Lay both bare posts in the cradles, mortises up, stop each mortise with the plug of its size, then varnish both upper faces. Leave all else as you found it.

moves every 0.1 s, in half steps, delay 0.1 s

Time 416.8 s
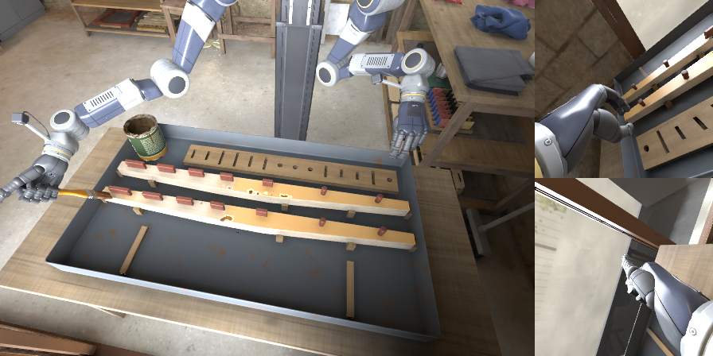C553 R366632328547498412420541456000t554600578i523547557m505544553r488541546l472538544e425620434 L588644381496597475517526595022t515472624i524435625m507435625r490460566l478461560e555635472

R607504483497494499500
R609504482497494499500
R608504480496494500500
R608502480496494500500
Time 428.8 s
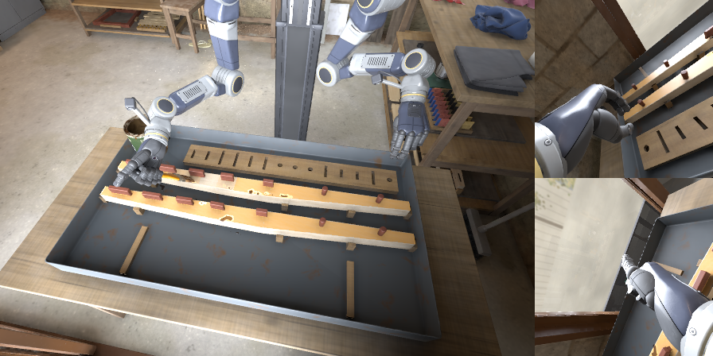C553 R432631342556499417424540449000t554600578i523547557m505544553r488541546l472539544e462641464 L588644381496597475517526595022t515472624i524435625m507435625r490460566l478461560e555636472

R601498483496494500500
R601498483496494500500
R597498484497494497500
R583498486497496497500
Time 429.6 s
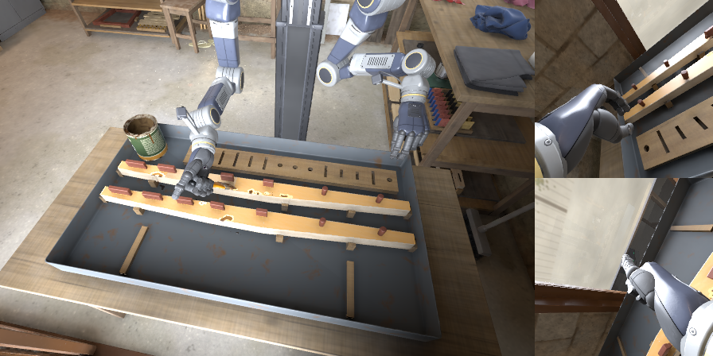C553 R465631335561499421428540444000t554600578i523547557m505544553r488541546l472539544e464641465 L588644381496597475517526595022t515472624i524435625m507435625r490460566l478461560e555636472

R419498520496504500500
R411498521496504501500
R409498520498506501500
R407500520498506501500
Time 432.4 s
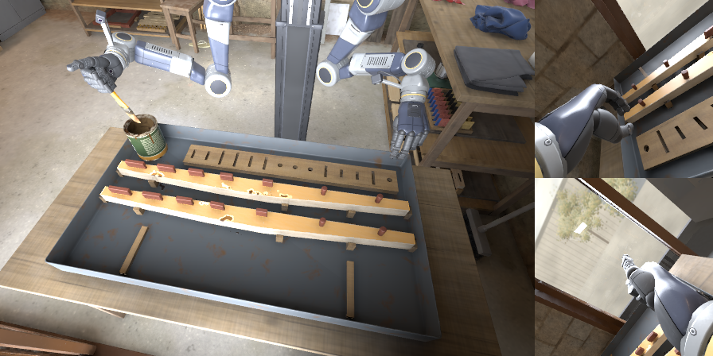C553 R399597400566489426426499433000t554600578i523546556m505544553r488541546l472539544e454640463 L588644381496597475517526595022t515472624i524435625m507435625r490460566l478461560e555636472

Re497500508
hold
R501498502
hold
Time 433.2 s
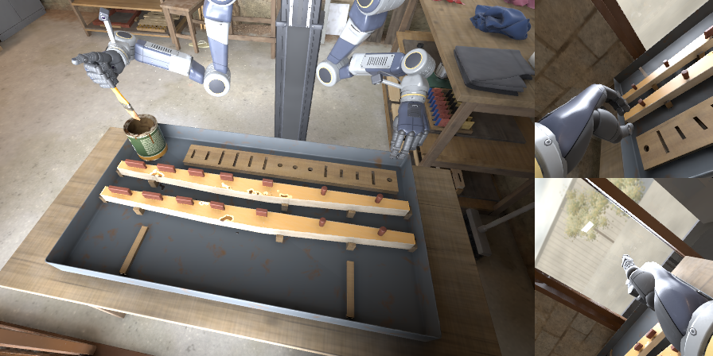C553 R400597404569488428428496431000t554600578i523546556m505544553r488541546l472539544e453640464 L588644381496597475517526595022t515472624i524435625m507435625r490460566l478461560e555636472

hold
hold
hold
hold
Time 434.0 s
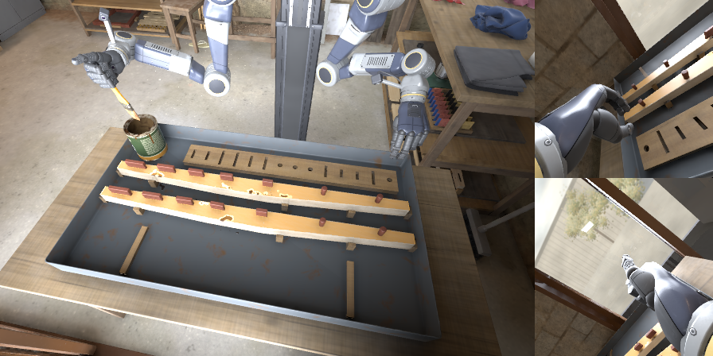C553 R400597403569488428428496431000t554600578i523546556m505544553r488541546l472539544e453640464 L588644381496597475517526595022t515472624i524435625m507435625r490460566l478461560e555636472

R498510501500508500500
R496522500500516500500
R493540499500530500500
R488558498500542500500
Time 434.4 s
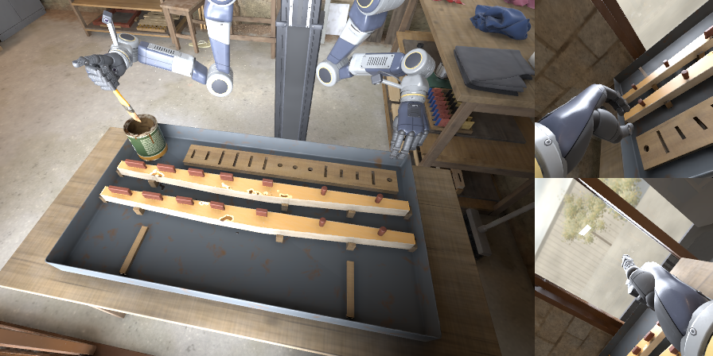C553 R399599403564488424424496436000t554600578i523546556m505544553r488541546l472539544e456640464 L588644381496597475517526595022t515472624i524435625m507435625r490460566l478461560e555636472

R485568500500548500500
R484570502500550500500
R483570505500550500500
R485568506502546499500
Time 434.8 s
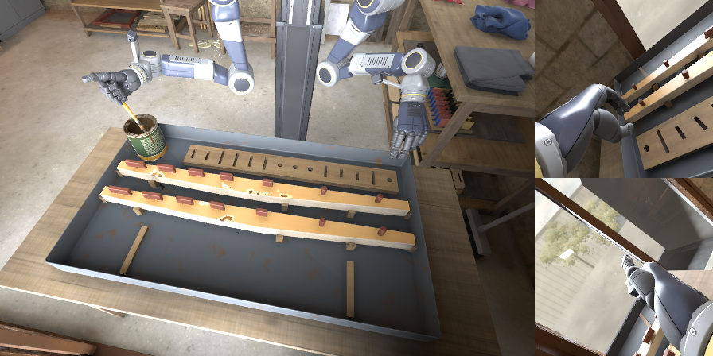C553 R394614402534488407406496466000t554600578i523546556m505544553r488541546l472539544e476640468 L588644381496597475517526595022t515472624i524435625m507435625r490460566l478461560e555636472

R491562506502532495500
R498554505503520492500
R501546504505510491500
R505538502504502490500
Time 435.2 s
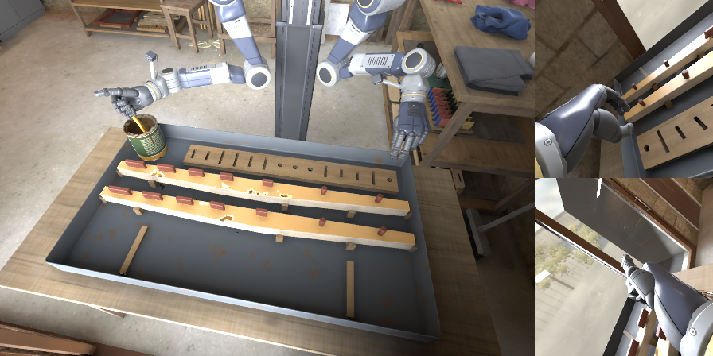C553 R391628403509490401400500491000t554600578i523546556m505544553r488541546l472539544e488637471 L588644381496597475517526595022t515472624i524435625m507435625r490460566l478461560e555636472

R505526502505500491500
R503516501i500501498m500502498r499501499
R503506501t502499500i499498509m500498511r500497511l500498510
Rt507497501i499507532m500506537r501502535l500503529
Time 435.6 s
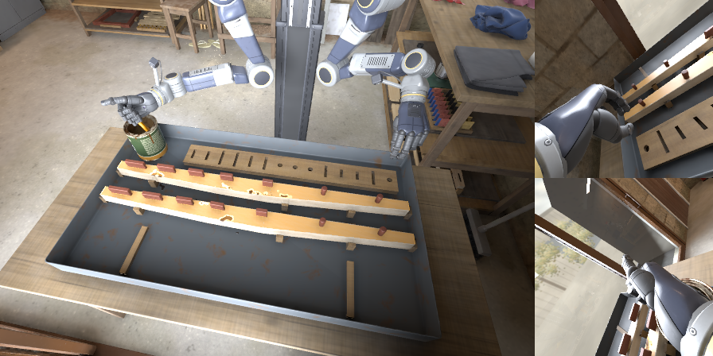C553 R392635403507493401400505492000t554600578i523546556m505544552r488541546l472539544e490637471 L588644381496597475517526595022t515472624i524435625m507435625r490460566l478461560e555636472

Rt509496502i500529546m499534555r500526554l498522543
Ri501532536m499542544r499536545l497530535
R499500503499500498500i501525516l497527517
Rt501499500i501512504m500514505r499515507l498513505
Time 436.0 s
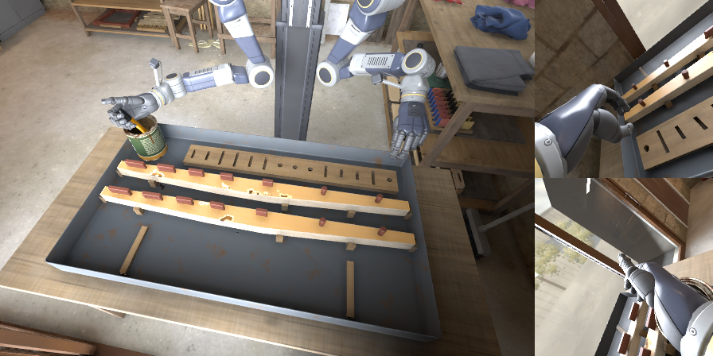C553 R392635403507493401400505492000t563597580i522567601m504569606r488559599l471555586e490637471 L588644381496597475517526595022t515472624i524435625m507435625r490460566l478461560e555636472

Ri500507501m500505501r499509502l499505501
hold
Ri500502500
hold
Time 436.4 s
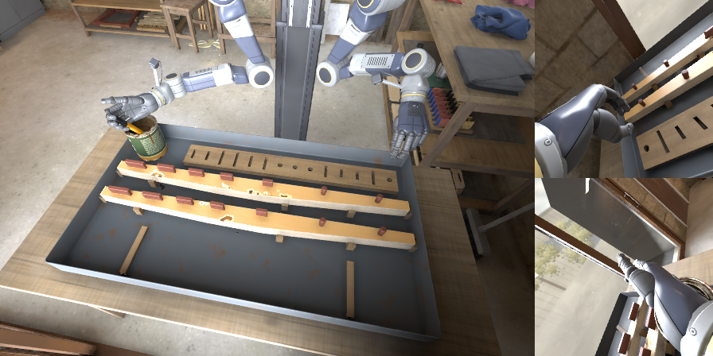C553 R392635403507492401400506492000t564596580i523580605m505584611r487577605l468568591e490637471 L588644381496597475517526595022t515472624i524435625m507435625r490460566l478461560e555636472

hold
hold
hold
R500498500502498499500
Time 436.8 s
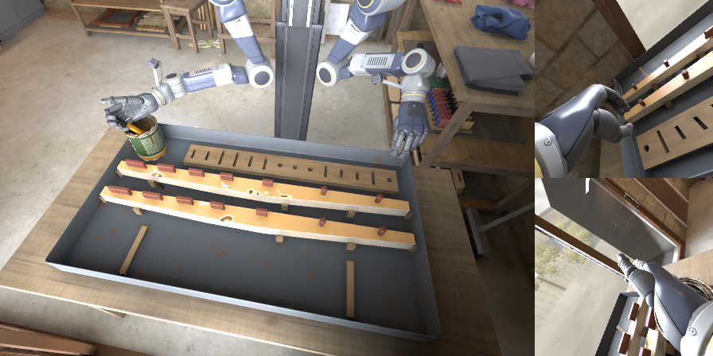C553 R392635403507492401400506492000t564596580i523581605m505584611r487578605l468568591e490637471 L588644381496597475517526595022t515472624i524435625m507435625r490460566l478461560e555636472

R500500500505492496500
R496502501507484495500
R491502499510476492500
R485502495511474491500
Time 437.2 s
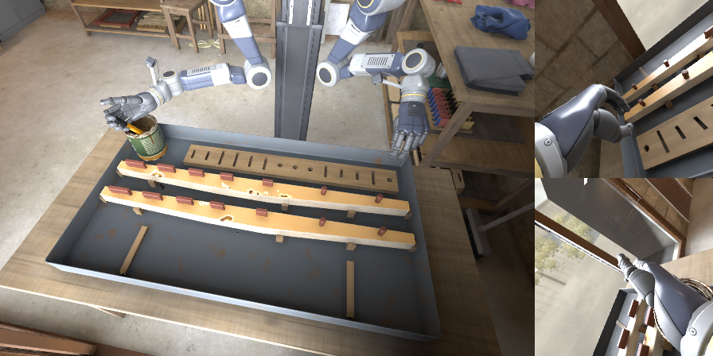C553 R392635403513495401401509486000t564596580i523581605m505584611r487578605l468568591e487638471 L588644381496597475517526595022t515472624i524435625m507435625r490460566l478461560e555636472

R479502496511478491500
R474502495508484493500
R474500495505490496500
R478498494
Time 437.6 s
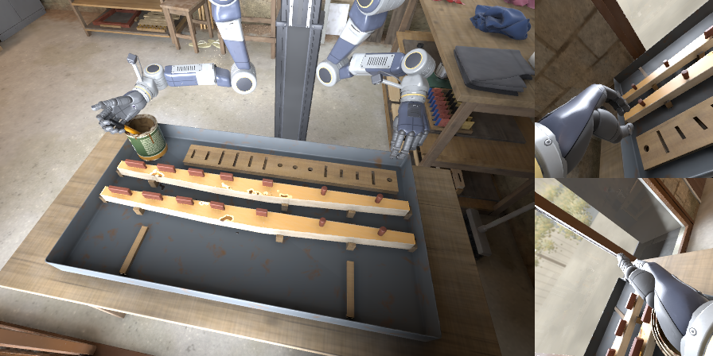C553 R388636402530501405406517471000t564596580i523581605m505584611r487578605l468568591e474640467 L588644381496597475517526595022t515472624i524435625m507435625r490460566l478461560e555636472

R478498494
R478500494
R479498496
R481498497
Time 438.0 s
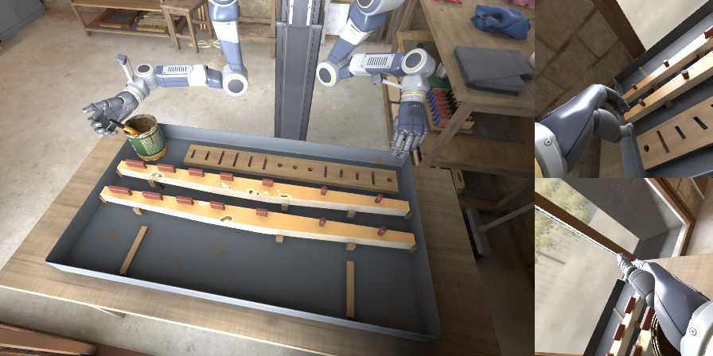C553 R382636400532502405407518469000t564596580i523581605m505584611r487578605l468568591e468641466 L588644381496597475517526595022t515472624i524435625m507435625r490460566l478461560e555636472

R486492497
R493484499
R498462501
R501438502
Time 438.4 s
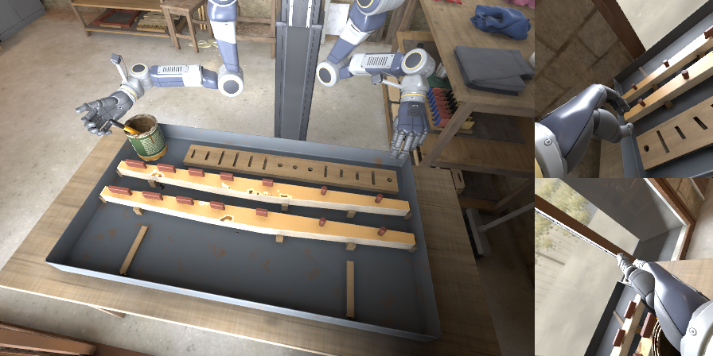C553 R379635399531502405407518469000t564596580i523581605m505584611r487578605l468568591e464641465 L588644381496597475517526595022t515472624i524435625m507435625r490460566l478461560e555636472

R501422502
R503418501
R503436501
R501460502
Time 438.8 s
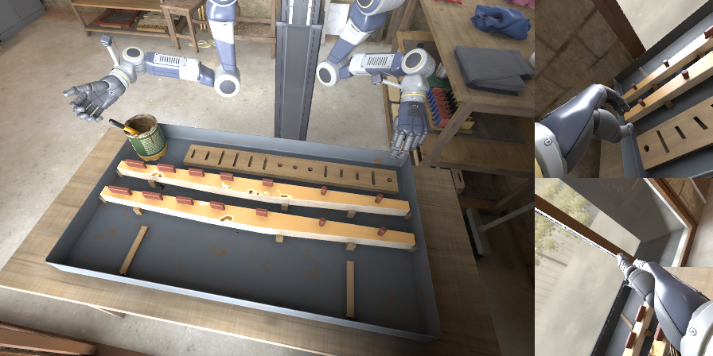C553 R379619399531502405406518470000t564596580i523581605m505584611r487578605l468568591e461641464 L588644381496597475517526595022t515472624i524435625m507435625r490460566l478461560e555636472

R501480502
hold
R501498502
hold
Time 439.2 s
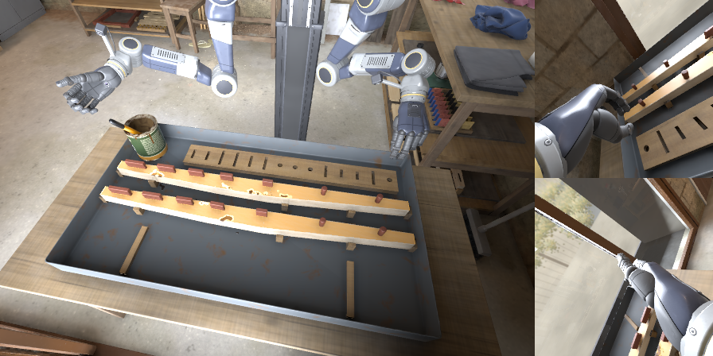C553 R379614399531502405407518469000t564596580i523581605m505584611r487578605l468568591e459640463 L588644381496597475517526595022t515472624i524435625m507435625r490460566l478461560e555636472

hold
hold
hold
hold
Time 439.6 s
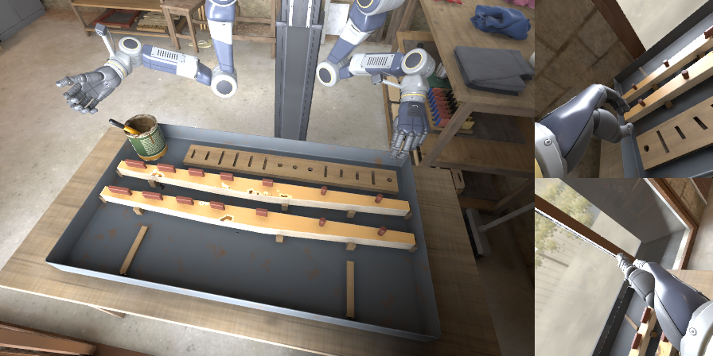C553 R379614399531502405407518469000t564596580i523581605m505584611r487578605l468568591e459640463 L588644381496597475517526595022t515472624i524435625m507435625r490460566l478461560e555636472

hold
hold
hold
hold
